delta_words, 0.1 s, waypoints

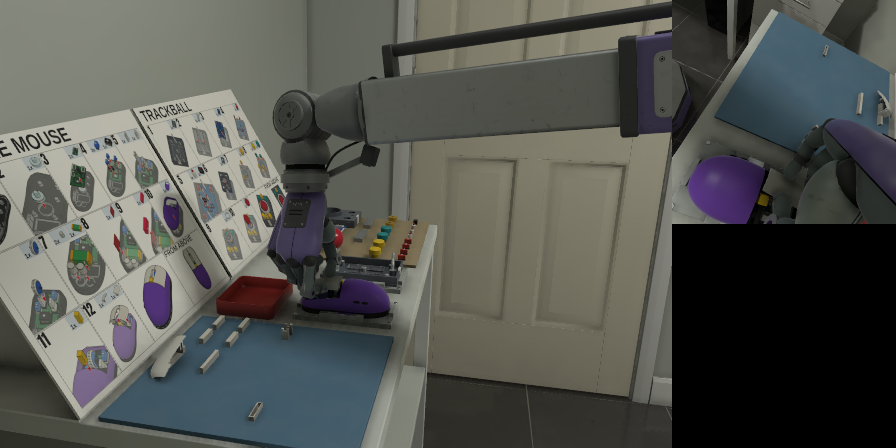R -10 327 790, 29 90 33, -36 42 -83, 1, tips 17 33 104, 18 63 104, 7 34 80, -8 30 73, -18 31 65. Base. Camera 371, 0 29 96, 100 -1 0

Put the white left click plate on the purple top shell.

R right 0 tipaway 2 close 1t500501500i500499500m500501503r500500501l501500502 B500500500
